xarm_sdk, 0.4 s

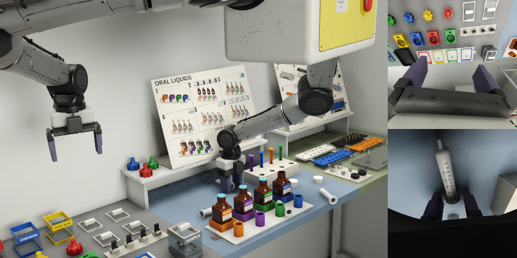R 431 -340 871, 0 0 -100, -21 -98 0, 42. L 472 231 1159, 0 0 -100, -47 -88 0, 94. Base. Camera -389 795 1486, 63 -73 -28, -77 -64 -5
right.set_servo_cartesian([430.6, -340.2, 871.3, -179.8, -0.2, -12.3])
right.set_gripper_position(382)
left.set_servo_cartesian([472.3, 230.7, 1158.7, -179.8, -0.2, -28.1])
left.set_gripper_position(850)
base.move(0.0, 0.0, 0.0)

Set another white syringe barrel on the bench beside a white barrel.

right.set_servo_cartesian([430.0, -340.7, 871.5, -179.8, -0.1, -12.4])
right.set_gripper_position(0)
left.set_servo_cartesian([472.3, 230.7, 1158.4, -179.8, -0.2, -28.1])
